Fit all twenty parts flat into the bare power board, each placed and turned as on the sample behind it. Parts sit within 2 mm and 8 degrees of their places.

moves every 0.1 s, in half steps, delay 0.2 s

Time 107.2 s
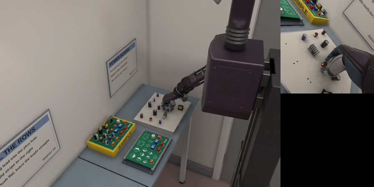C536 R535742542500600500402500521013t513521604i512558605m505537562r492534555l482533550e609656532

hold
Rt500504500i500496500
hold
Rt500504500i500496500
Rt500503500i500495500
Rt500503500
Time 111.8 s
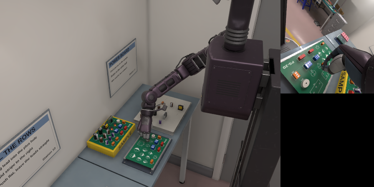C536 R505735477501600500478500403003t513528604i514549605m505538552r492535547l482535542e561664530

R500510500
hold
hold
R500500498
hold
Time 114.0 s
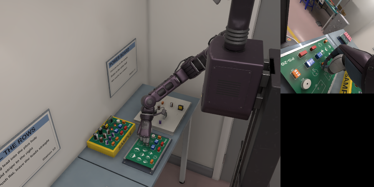C536 R505740477500600500479500402003t513528604i514549605m505538552r492535547l482535542e560666527

hold
hold
R500502498500500502500i501491497r499501500
R502504498500502504500
R502504498502502504500
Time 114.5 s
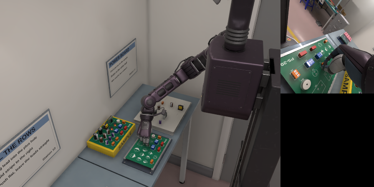C536 R505740477499600500479500402003t513528604i514549605m505538552r492535547l482535542e560667527

hold
hold
hold
Rt501506498i501495498
Rt500501500i500499500
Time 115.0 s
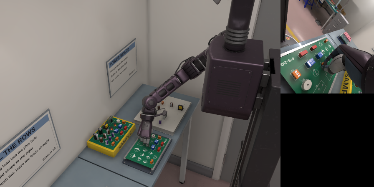C536 R505741477497600501479500402003t513528604i513550605m505538552r491536547l482535542e561667527

Rt500498500i500502500
Rt500496500i500504500
Rt500494500i500506500m500500502r500500501l500500501
Rt500494500i500506500m500497504r501497503l500498504
Rt500497500m500500505r500499504l500499503
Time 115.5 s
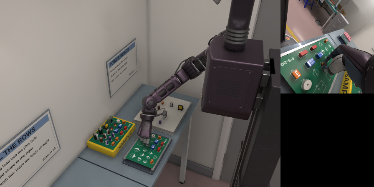C536 R505741477497600501479500402008t513525604i513553605m505538552r491536547l482535543e561667527

Rm500500505r500499503l501498505
R500498498m500500505r500500505
R500494500i499500500m500499504l501499503
R500488500m500499503r500500504
R502484500m500500502r500500502l500500501
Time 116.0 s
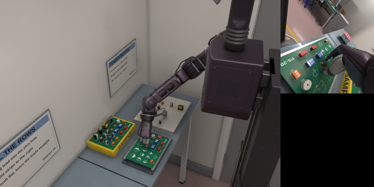C536 R505740477497600501479500402014t513521604i513558605m505536560r492534554l482533549e561667527

R501476508500506500500
R502464524500518500500
R506464553498532500500
R510472583498544498500
R514484611498550498500
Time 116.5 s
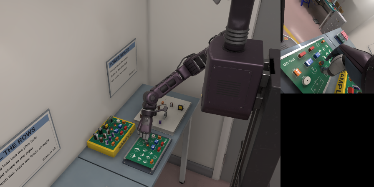C536 R505735481497600501471500404014t513521604i512558605m505536562r492534555l482532550e563664530

R515494631500552498500
R515500635500554498500
R513504627500554498500
R511512603500550500500
R509520573500540500500
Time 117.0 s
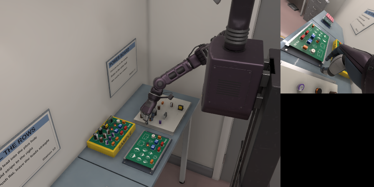C536 R508732511500600500433500426014t513521604i512558605m505536562r492534555l482532550e577655539

R505528540500528500500
R501536516
R500536502
R498526498
R500516498
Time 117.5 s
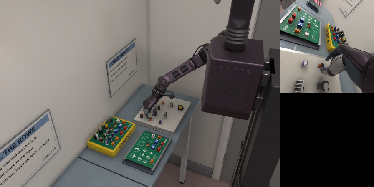C536 R510739524500600500416500446014t513521604i512558605m505536562r492534555l482532550e582655540

R500510496
hold
hold
hold
hold
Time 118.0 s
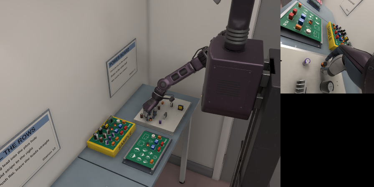C536 R510742524500600500416500445014t513521604i512558605m505536562r492534555l482532550e581658538

Rt499504500i500495500
hold
Rt500504500i501495500
R500500498t500504500i501495500
Rt500504500i500495500
Ri500495500
Rt500501500i500498500
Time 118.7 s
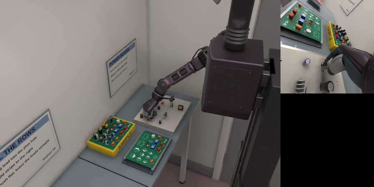C536 R510742524500600500416500445006t513525604i513552605m505536562r492534555l482532550e581658538

Rt501505498i501494498m500500499r500500499
Rt501510497i502491496m500500497r500500497l501501498
Rt501512496i502489495
Ri502490496m500500497
Ri501490497m500500497r500500498l500500498
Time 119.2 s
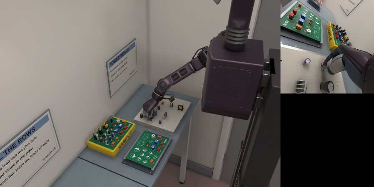C536 R510742524500600500416500445003t513527604i513549605m505536561r492534554l482533549e581658538

Rr500500498
Rt502511497m500500497r500500498l500500498
hold
Ri502489496m500500497r500500498l500501498
R500494498
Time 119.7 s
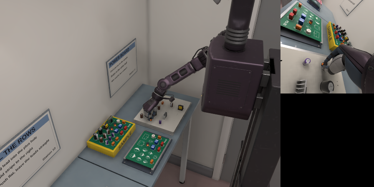C536 R510742524500600500416500445003t512528604i513549605m506537557r492534551l482533546e581658538

R500490498
R500482498m500501499r500501498l500501498
R500476498
R498462498
R500456498
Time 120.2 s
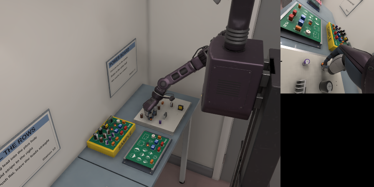C536 R510740524500600500416500445003t513528604i513549605m506537554r492534549l482534544e581657538

R500466498m500500499r499501499
hold
hold
hold
R497488482
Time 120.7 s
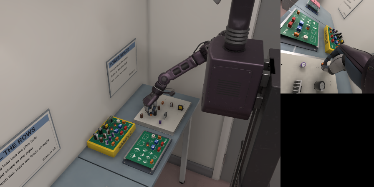C536 R510733524500600500416500445003t513528604i513549605m506538553r491535547l482535543e583652541

R498478464
R498478438
R498486412
R496494389
R494498379
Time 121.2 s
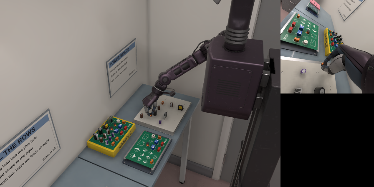C536 R510730518500600500416500445003t513528604i513549605m506537552r491536547l482535543e583651542

R494504383
R495512399
R497526424
R500536448
R500536474
